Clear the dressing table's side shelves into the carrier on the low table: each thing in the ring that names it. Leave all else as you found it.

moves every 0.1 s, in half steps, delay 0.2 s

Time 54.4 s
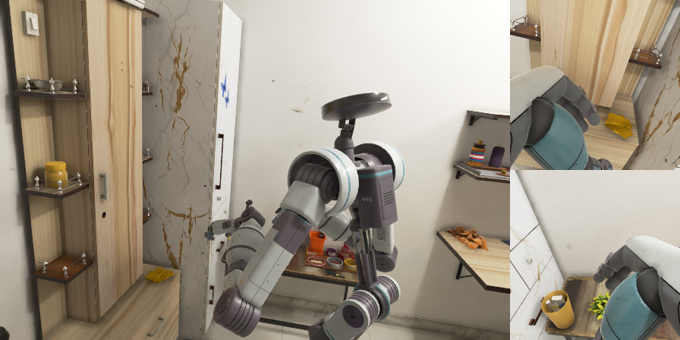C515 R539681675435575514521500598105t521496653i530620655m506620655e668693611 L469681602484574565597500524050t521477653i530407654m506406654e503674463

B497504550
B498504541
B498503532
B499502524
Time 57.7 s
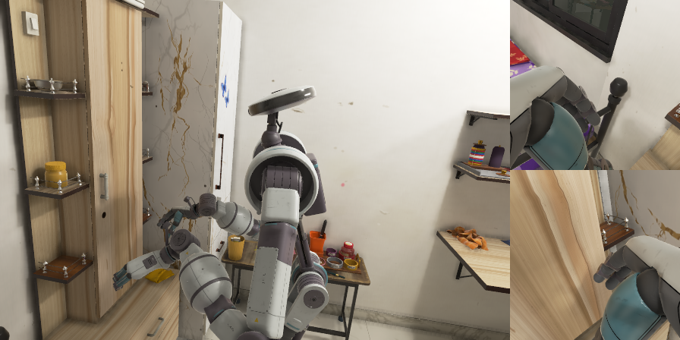C515 R406681612441575468453500588105t521496653i530620655m506620655e546693647 L399681512446574539559500581050t521477653i530407654m506406654e515675428

R494472502502504504500 L490476504496508502500t500498500i500501500m500501500
R484442503504508508500 L476450507492518504500t500494500i500505500m500505500
R474412503506514512500e433514472 L462422507488526506500t500491500i500508500m500508500e437462466
R470400503507516514500e417512469 L458412510486530507500t500490500i500510500m500510500e426452461
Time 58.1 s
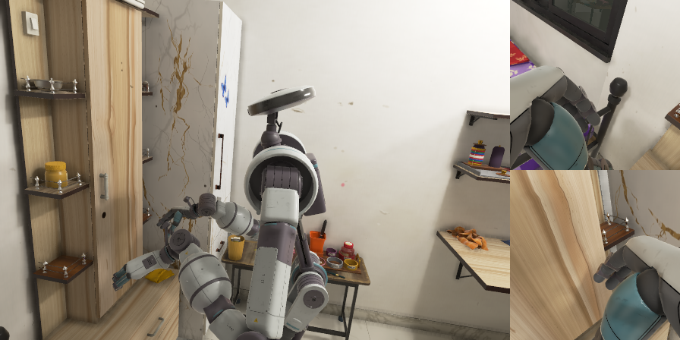C515 R405676613439573471455498589105t521496653i530620655m506620655e542694645 L398676512447575540563503578046t522475653i530408654m506408654e512673426

R468390505509518516500e405510466 L456402512484532507500t500498500i500503500m500503500e420444461
R468388505509518516500e397506464 L456400514484534507500t500496499i500503499m500501499e423440465
R468388505509518516500e391500464 L454400514484536509500t500501500i500501500m500501500e427438465
R468388505507518516500e387494466 L454400514486536509500t500498500i500503500m500504500e429434467
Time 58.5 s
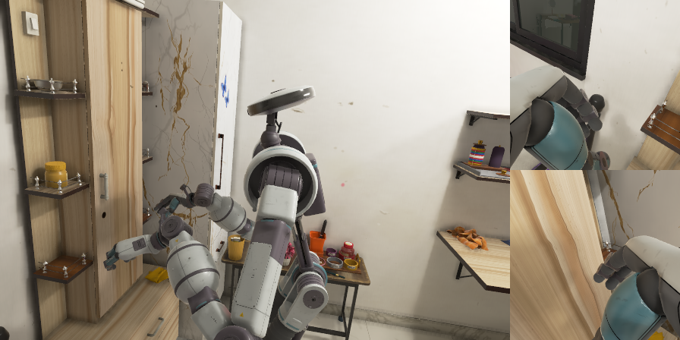C515 R399657614430569481465490593105t521496653i530620655m506620655e524696639 L390661514452577542575512564031t522468653i529416654m506416654e496663419

R468388505507516514500e385486468 L454398512486534509500t500498501i500503501e429432471
R468388505509518514500e383478470 L454396512486534507500t500497500i500503500m500504500
R468390505509518516500e385472472 L454394514484534507500t500494499i500504499m500501500
R468390507509516516500e387466476 L457394516484534507500t501486496i500509497m500505499
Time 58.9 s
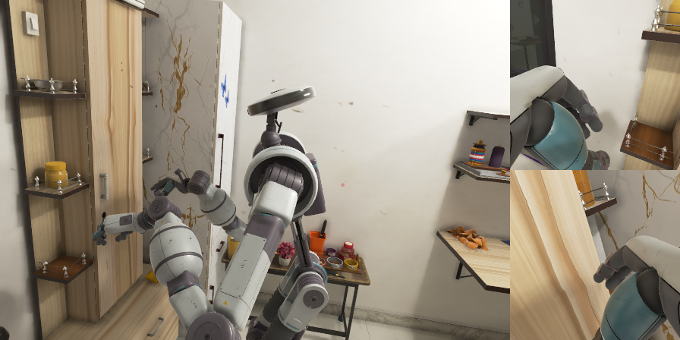C515 R392634616422562493478482596105t521496653i530620655m506620655e501694632 L382641517458579545587522543026t522465653i529419655m506419654e482650414

R470390511507514514500e387460482 L458394514486534507500t500501500i500499500m500499500
R473386515507512514500e387450486 L460390513486534507500t500499500i500501500m500501500
R475386517506510512500e394444492 L460390513486532507500t499506502i500496502m500499501
R477388523504508508500e400438496 L463390515486530505500t500500501i500499500
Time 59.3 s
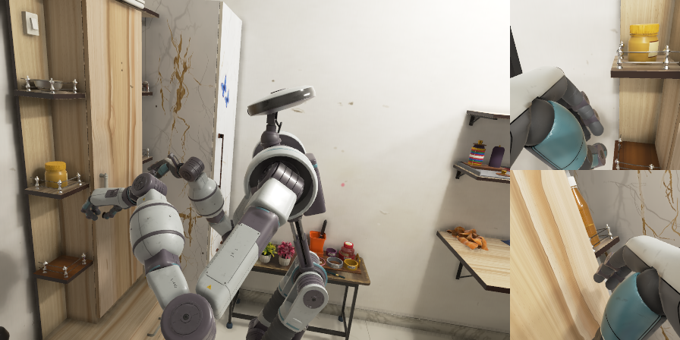C515 R386612618416554505490476597105t521496653i530620655m506620655e478686628 L373620520465582545594529519016t522459652i529423653m506421654e467636412

R479386531504504506500e402432502 L465388517486530503500t500503501i500498501
R481388535502502504500e408430507 L467390517486528503500
R486390541502498502500e410426511 L469392515486526503500
R490386544500496502500e415418515 L471388515486526503500
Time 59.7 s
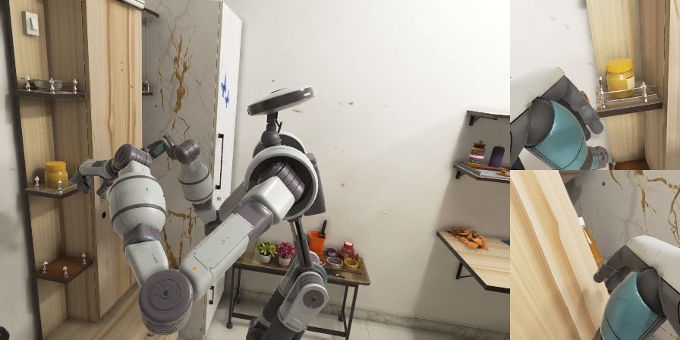C515 R381589623414549511496472596105t521496653i530620655m506620655e458673628 L366598523472586542594533496020t522462653i529421655m506421655e453623416

R492392548500492498500e421416519 L473388515486526503500
R494390554500490496500e425408521 L475388517488524502500
R498392560498486494500e429402523 L477388515488522500500
R502394564498484492500e428400505 L479388517486522501500
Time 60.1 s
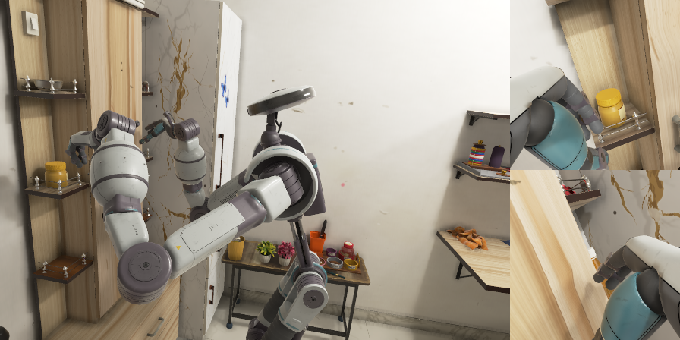C515 R379567632414550508492472596105t521496653i530620655m506620655e442655632 L361577526478590538591533476021t522463653i529421655m506421655e439609424

R505396568496482490500e422398451 L479388517486522501500
R505396570496480490500e416384395 L479390517486522501500
R505396568496480490500e417360369 L478388513486520501500
R504402566496480488500e427338373 L478392511486520501500
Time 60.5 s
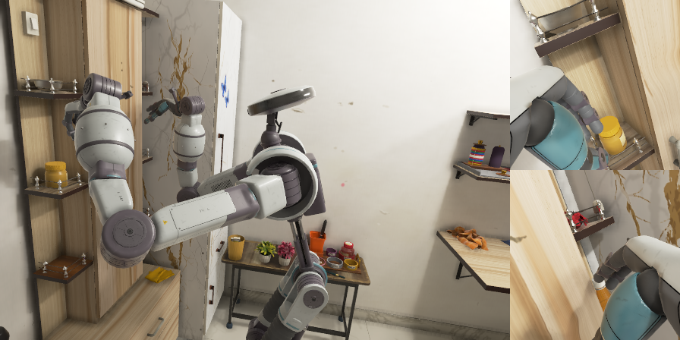C515 R379546645417556496479476595105t521496653i530620655m506620655e426633624 L356555529484593532587529459021t522463653i529421655m506421655e427592434

R506406566496482488500e444320390 L481396515488520500500
R505408568498482488500e461310413 L481396517488520500500
R497410568499482486500e478310445 L481398519486520501500
R483412569501480482500e493314476 L479398519486520501500
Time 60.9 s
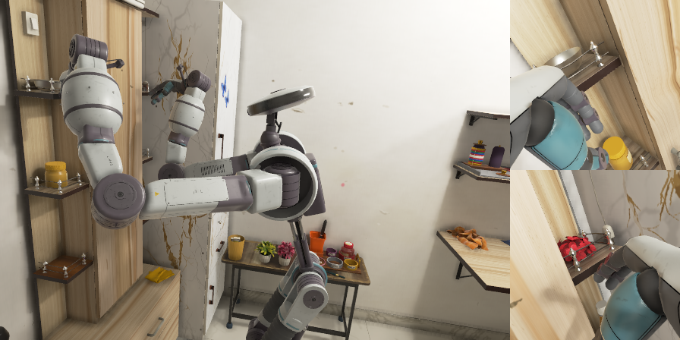C515 R380527657424562481462482591105t521496653i530620655m506620655e414598602 L352533531489596526580524445021t522463653i529421655m506421655e419574446

R462422563503478478500e504336508 L471398519486520501500
R442438556507476476500e509372534 L461404519486518501500
R424458547511476474500e508414556 L441428522486516501500
R409470539513478473500e509438568 L419454525488514500500
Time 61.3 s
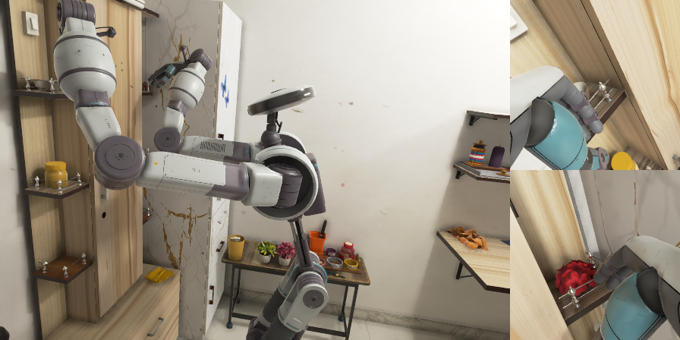C515 R376511669437571468445488583105t521496653i530620655m506620655e414565602 L348513534492598518571518432021t522463653i529421655m506421655e416552462

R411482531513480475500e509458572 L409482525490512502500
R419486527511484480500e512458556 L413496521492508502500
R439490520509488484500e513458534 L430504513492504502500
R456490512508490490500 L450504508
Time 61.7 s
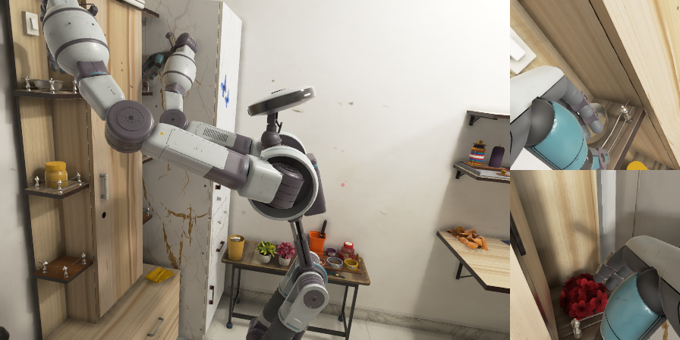C515 R361506676457584465430494571105t521496653i530620655m506620655e416553616 L333504539494599511563512424021t522463653i529421655m506421655e417535480

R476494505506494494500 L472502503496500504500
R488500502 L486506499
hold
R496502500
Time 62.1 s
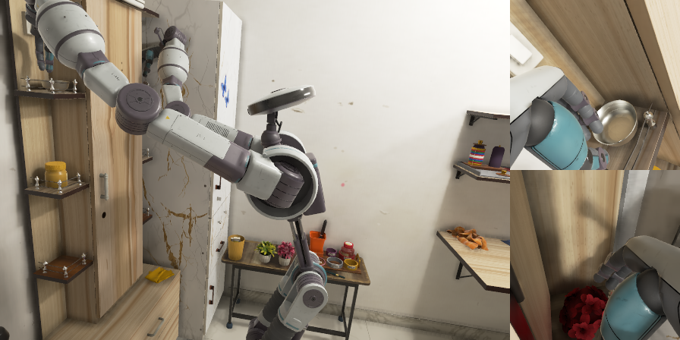C515 R353504678467588466425497566105t521496653i530620655m506620655e418548619 L324505541495600508562510422021t522463653i529421655m506421655e418529489

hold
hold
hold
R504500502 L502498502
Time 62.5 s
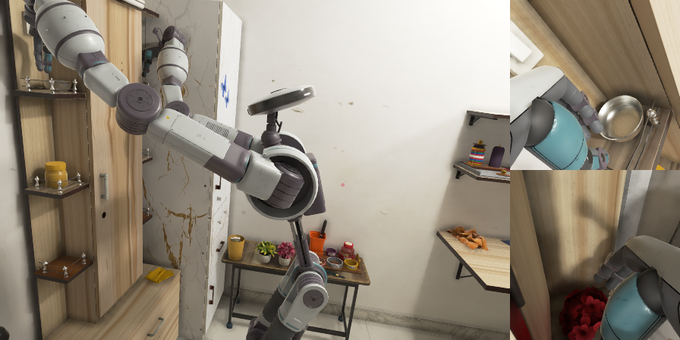C515 R352504678466588467425496566105t521496653i530620655m506620655e418548619 L323506540494600508562510422021t522463653i529421655m506421655e418529488

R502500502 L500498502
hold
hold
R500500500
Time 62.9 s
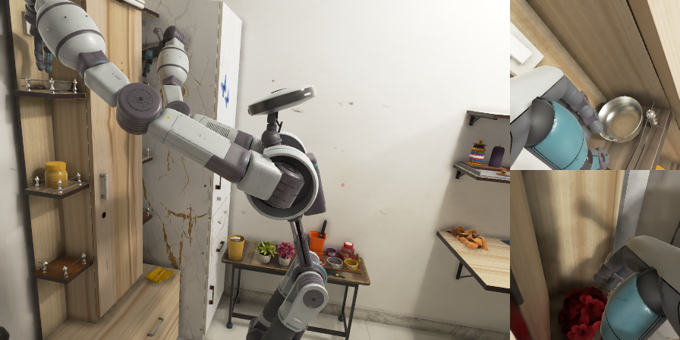C515 R353504678466588467425496566105t521496653i530620655m506620655e418548619 L323505541494599508562510422021t522463653i529421655m506421655e418529489

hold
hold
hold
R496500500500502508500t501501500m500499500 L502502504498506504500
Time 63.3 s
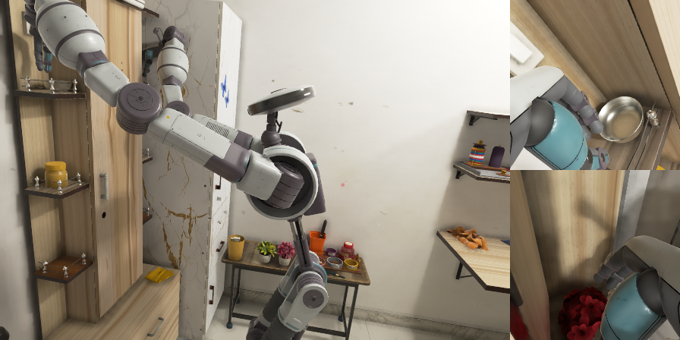C515 R353504678466588467425496566105t521496653i530620655m506620655e418548619 L323505541494599508562510422021t522463653i529421655m506421655e418529489

R492502498499504518500t501504500i500497500m500497500 L502506508494512510500
R488504496499506524500t500506501i500498500m500499500e487546478 L504510510491520514500
R486506495499508526500t500501500i500501500e486560491 L506510512487524517500
R476508497499508520500t500500499i500499500m500498500e488560506 L509510514485526519500
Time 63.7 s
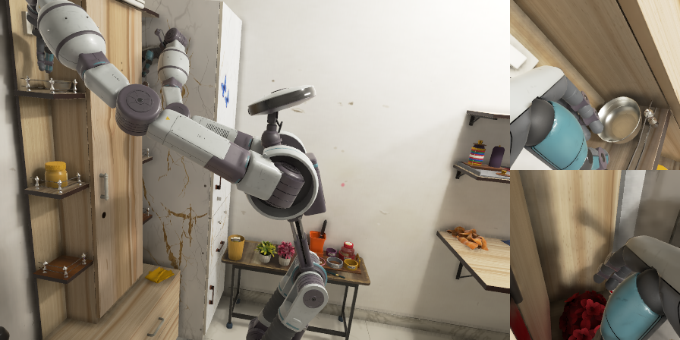C515 R352504678456584467428489568099t522499653i530618655m506618655e416552616 L324506542488599505556511418021t522463653i529421655m506421655e417531488

R468512501496506512500t500506501i500496501e493548518 L509508516485526519500
R462518505496504500500t500499500i500501500m500499500e497524520 L509512516487526519500
R462522505496504490500t500499500 L509512516487526519500
R468522503495502486500t500497499i500500499 L508510512487524519500
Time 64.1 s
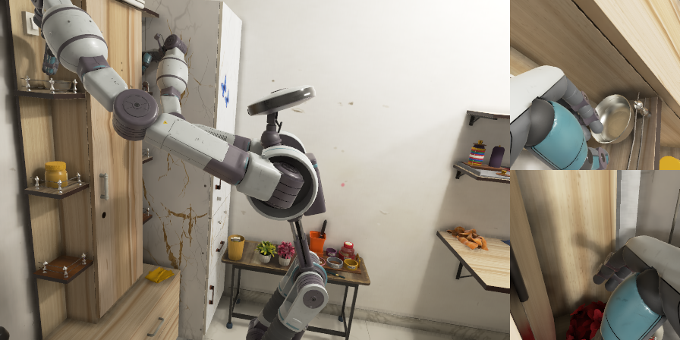C515 R344507678448580469432484572096t521501654i530618655m506617655e415562619 L325508545474596498536508407021t522463653i529421655m506421655e416534486

R478524501496502488500 L506510508487524517500
R488530502498500492500 L506514508489522514500
R494534502 L504518510490518512500
R496536502500500498500 L498526508494512508500
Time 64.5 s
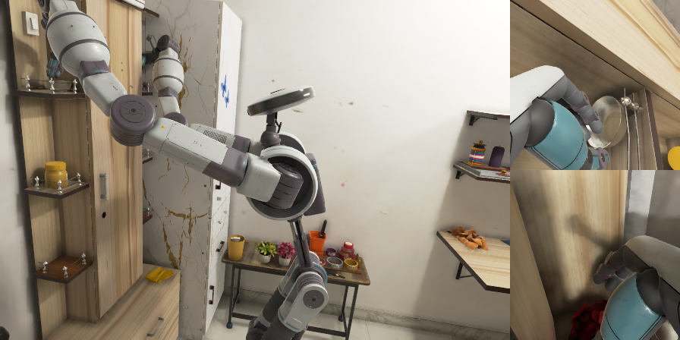C515 R341511678454583467432491573097t521499653i530616655m506617655e415561621 L326510546463593494522503402021t522463653i529421655m506421655e415538485

R496536500 L494532506496508504500
R498528500 L492534502
R498522498i500502500 L492530500
L494518500500500500500
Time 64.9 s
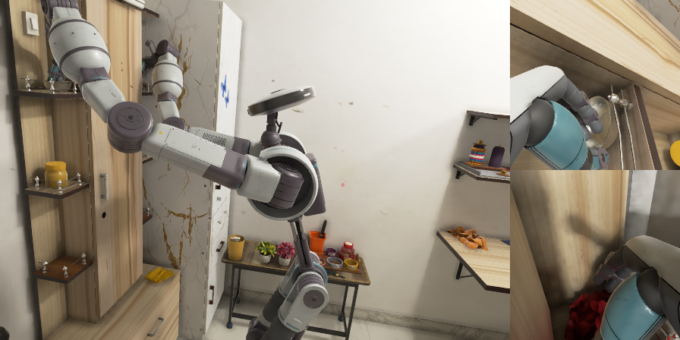C515 R341518679454583467432491573094t524502653i530615655m507617655e414566620 L325516548458591494516500401021t522463653i529421655m506421655e413543483

Rt497496500i500503500m499500500
Ri500504499 L500500504
Rt496495499i500505499
hold
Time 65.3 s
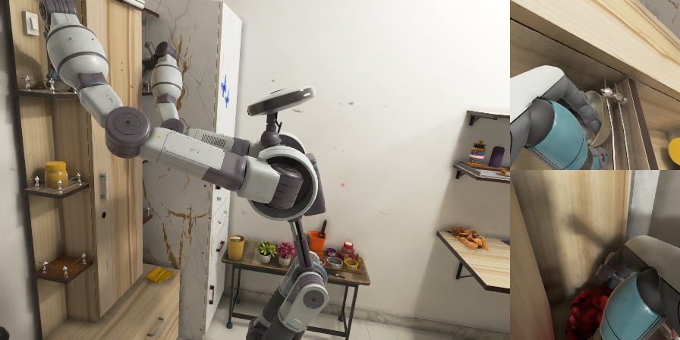C515 R340519678455583468432492573094t523501654i529614655m507616655e414568619 L324518547458591494516500401021t522463653i529421655m506421655e413545482

Rt495495498i500505499m498501499
R500504504i501506499
L498502502
Rt495493498i501507499
Rt494492498m498502500
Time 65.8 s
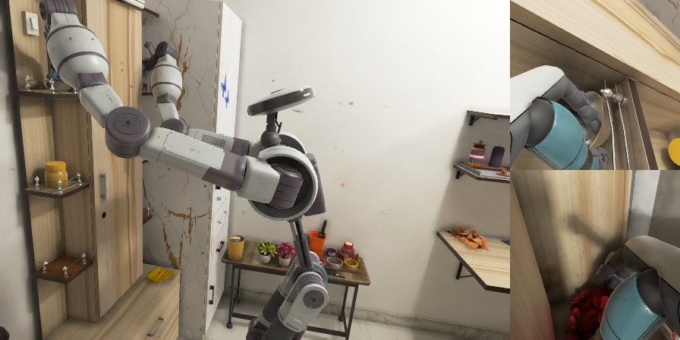C515 R340519678455583468432492573092t523502654i529614655m506615654e414567620 L324518547458591494516500401021t522463653i529421655m506421655e413545482

Rt494491498i501508499
Rt494490498i502508499m498503500
Rt494489498i502509499
R502506504t497500500i501499500m499497501 Lt500496500i500505500m500504500
R502510504t498505500i501494500m499493500 Lt500495500i500506500m500505500
R502512504t499509500i501490500m499489500 Lt500495500i500506500m500505500
R500510504t500509500i500489500m499489500 Lt500496500i500506500m500505500
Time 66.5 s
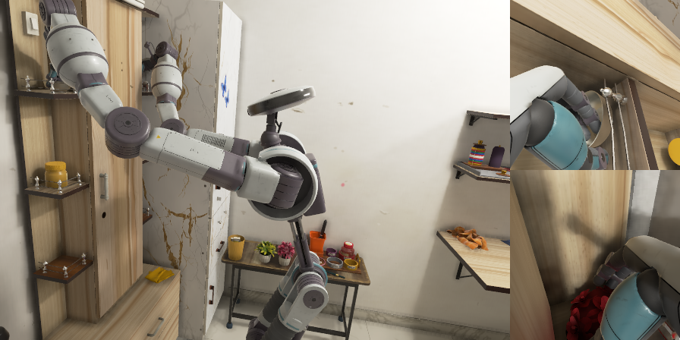C515 R340519678455583468432492573088t521504654i530612655m506612655e414568620 L324518547458591494516500401015t522460653i529425655m506424655e413545482

Rt500509500i500490500m499489500 Lt500496500i500506500m500505500
R502506502t500508500i500496500m499495500 Lt499496500i500507500m500505500
Rt500500499i500498500m499499500 Lt499496500i500506500m500505500
Rt501508499i500492499m499495499 Lt500496499i500504498m500501499
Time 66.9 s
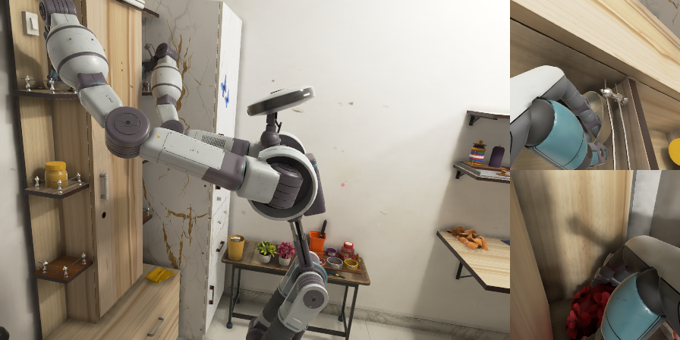C515 R340520679455583468431491572069t521513654i530600655m507604655e414569620 L324518548458591494516500401005t522456653i529431655m506429655e413545482

Rt501516498i500486498m499491499 Lt502488496i500508496m500502498
Rt501520498i500485498m499488499 Lt502480492i500512494m500504497
Rm499488499 Lt502480492i500513494m500505497
Rt500506499i499493500m499490500
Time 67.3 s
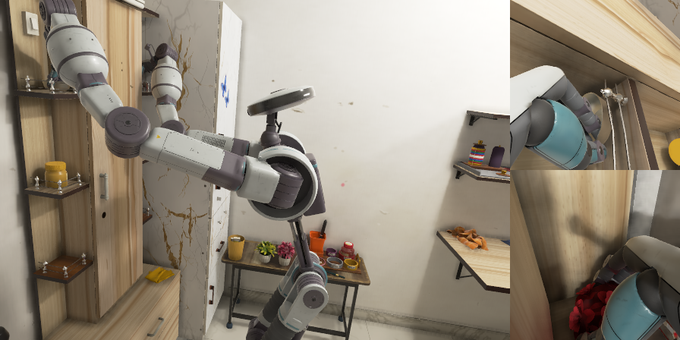C515 R340521679455583467431491572053t522523653i530592654m507602654e414569620 L324518548458591494516500401001t522454653i530433655m506431654e413545482

Rt500501500i499496500
Rt500499500m498493500 Lt502481493i499513495
Rt500499500i500498500
hold
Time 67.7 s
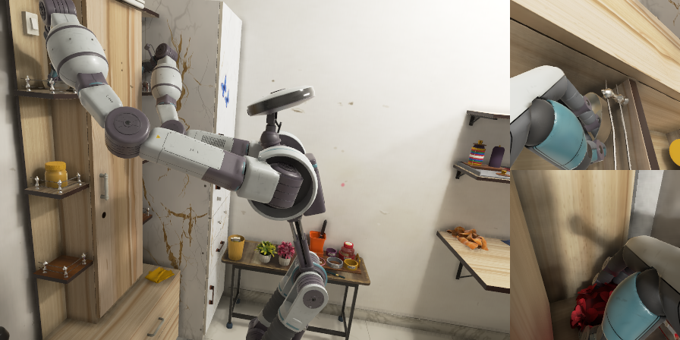C515 R340521678456583467431491571045t522527652i530588654m508595654e414569620 L324518548458591494516501401001t522454653i530433654m506431654e413545482

Rt500500501i500499500
Rm499498500
Rt500501500i500499500
hold
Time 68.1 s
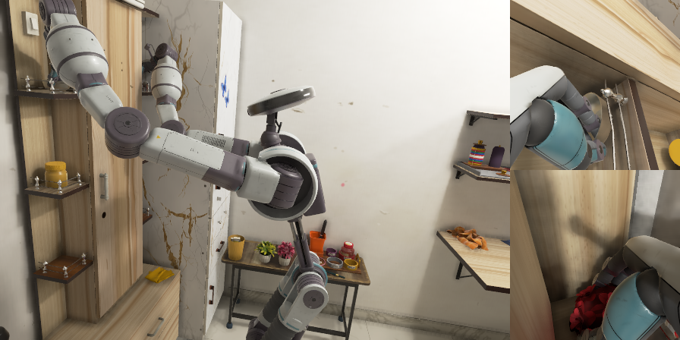C515 R340521678455583468431491572049t521521654i530588654m507593654e414569619 L324518547458591494516501401001t522453653i530433655m506431654e413545482

R504494506i500499500 L500494502
R504474506496506500500t500502500 L500472502502500500500
R504450506496508500500i500499500 L502448502504500502500
R506432504 L504430502506500502500
R514434497 L510430500506500504500
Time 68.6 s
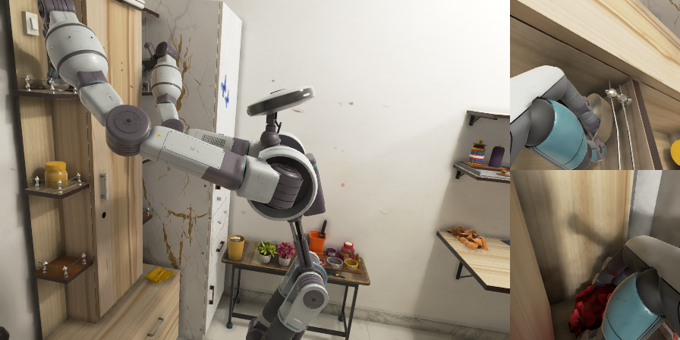C515 R340516679455583467433492573051t521520653i530589654m506592654e414565620 L324513548458591496515503401000t521452652i530434654m506431654e413542484

R538446491500502508500 L526438493508500502500
R565464482503500514500 L547452484506498502500
R587482473503500518500 L573470475e506518442
R601490470505500518500 L595486470e503534426
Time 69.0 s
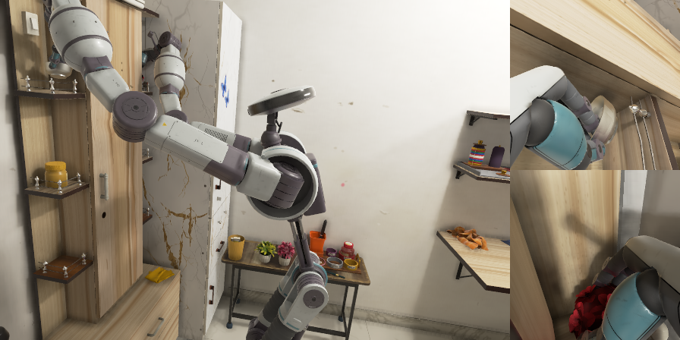C515 R347505678450581468434489574051t521520654i530589655m506592654e415559620 L329501547457590500516507402000t521452652i530434654m506431654e416535485

R609494470505500520500e493540480 L607494472e503536426
R609502472505498520500e493534472 L609498474e504534434
R607510474503498522500e494522448 L609498476e508528440
R599524474503498526500e496526434 L603510476t504483494m500506497e508532440
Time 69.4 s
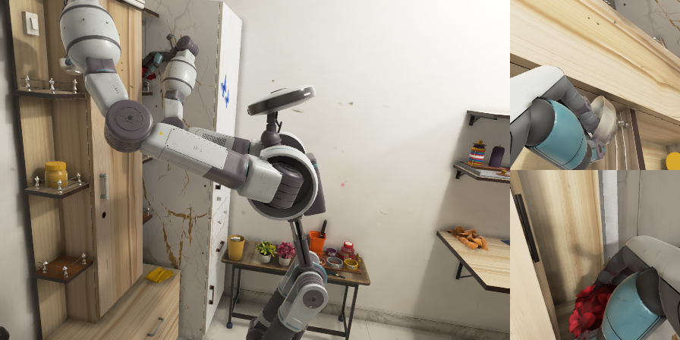C515 R369503671438573471437475574051t521520654i530589655m506592654e413567614 L351498541456590500516508402000t521452652i530434654m506431654e417541471

R583550473505498528500e494568458 L593538471e517538419
R557580476507498524500e495608486 L573572473500498498500e521552409
R528604489504498510500e500610488 L542602488500492496500e513568423
R506614500500496498500e505586478 L514616509502488496500e504578448
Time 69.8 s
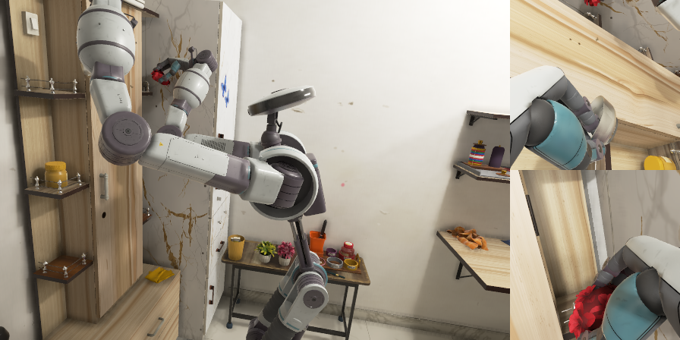C515 R384514667425561474443461572051t521520654i530589655m506592654e412580605 L369507536455589499518508402000t521452652i530434654m506431654e419549455

R496620510498496492500e507574474 L501624520502484496500
R496622510498496490500e509578480 L501622520500484498500
R500616508500496490500e514584487 L505618520500484498500
R502612504500496490500e518592497 L507616516500484498500
